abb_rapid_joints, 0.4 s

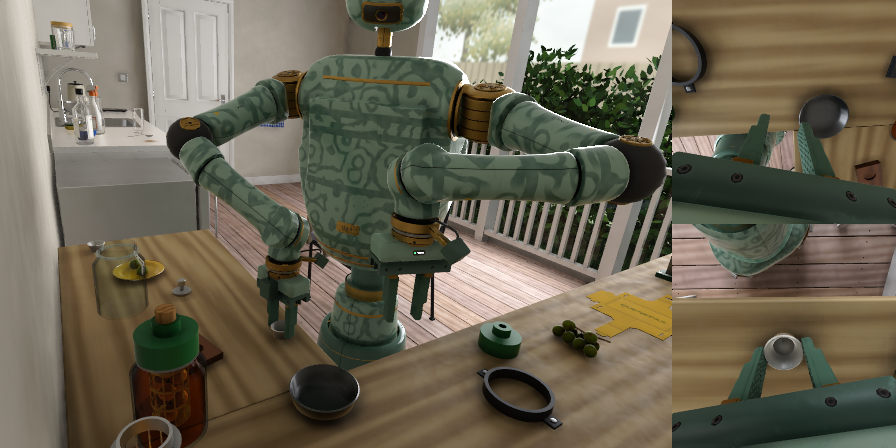R joints 79 12 -116 98 -133 76 -93, 354 -27 825, 0 0 -100, 25 97 0, 42. L joints 80 55 -87 116 -134 104 -105, 411 241 981, 0 0 -100, 72 -70 0, 35. Torso joints 385. Base. Camera 962 420 1304, -83 -46 -32, -50 86 7
T_ROB_R: MoveAbsJ [78.9,12.3,-116.0,98.0,-133.0,76.1,-92.6], vmax, fine, tool0;
T_ROB_R: g_MoveTo 42.4;
T_ROB_L: MoveAbsJ [80.3,54.7,-86.6,116.0,-133.8,103.8,-105.3], vmax, fine, tool0;
T_ROB_L: g_MoveTo 34.9;
Set_torso [385.0];
Set_base [0.0,0.0,0.0];

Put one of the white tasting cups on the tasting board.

T_ROB_R: MoveAbsJ [82.5,15.1,-113.1,101.7,-131.1,79.9,-94.0], vmax, fine, tool0;
T_ROB_R: g_MoveTo 39.6;
Set_base [0.3,0.1,0.0];
